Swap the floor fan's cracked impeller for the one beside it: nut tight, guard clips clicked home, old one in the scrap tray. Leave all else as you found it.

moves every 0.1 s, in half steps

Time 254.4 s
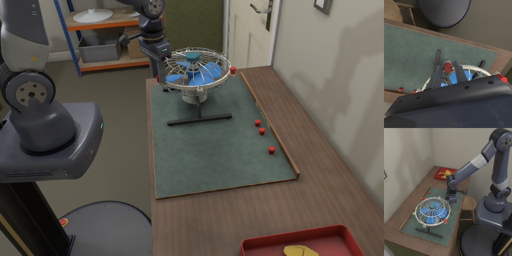C539 R470615459501600499438501579031e418499425

R501470497
R510456494
R526452490
R554470481
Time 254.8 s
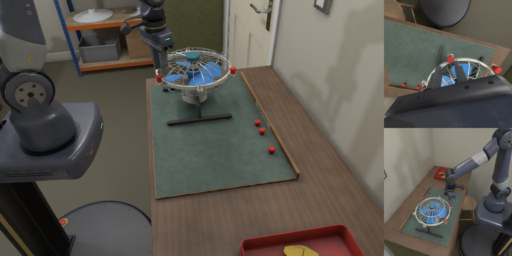C539 R474606458501600499438501579031e415498422

R579490474
R593502469
R596502467
R598504466502500499500
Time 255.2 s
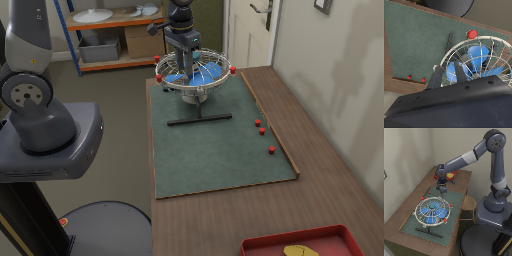C539 R494606452500600499438501579031e426501423

R597506469
R594514471
R591524470
R588538469
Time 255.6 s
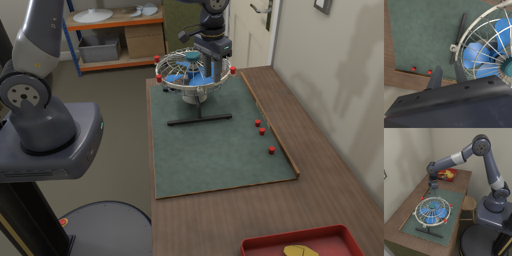C539 R515611445500600500438500579031e442509424

R581550473
R576562476
R570568477500500500500
R567570476
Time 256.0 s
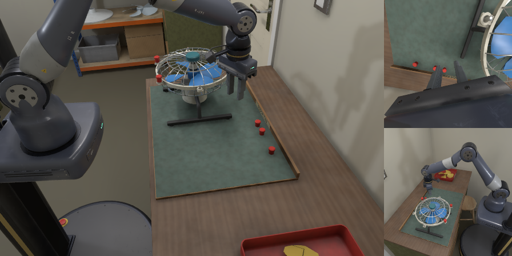C539 R531625440499600500438500579031e458521424

R565570477
R565570477
R564570480
R558564481
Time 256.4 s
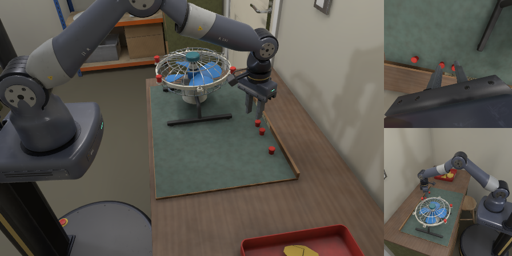C539 R545640436499600500438500579031e471538423

R546552484
R531534490
R518520492
R507508496
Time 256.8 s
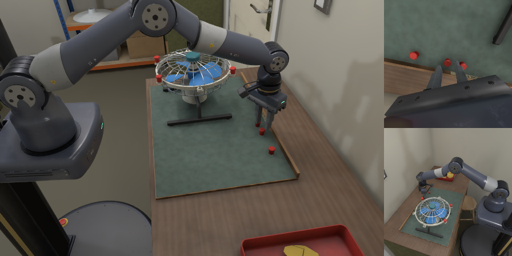C539 R552648434499600500438500579031e477549422

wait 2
R499498498
hold
R499506498
R497516499
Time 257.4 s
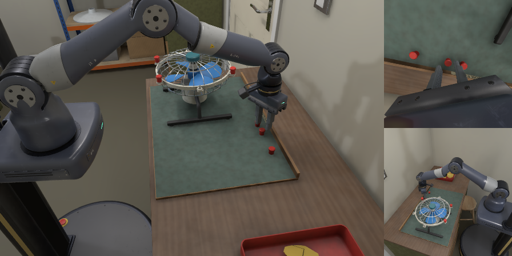C539 R552648434500600500438500579031e478550422

R497526499
R499530498
R499526498
R499516498
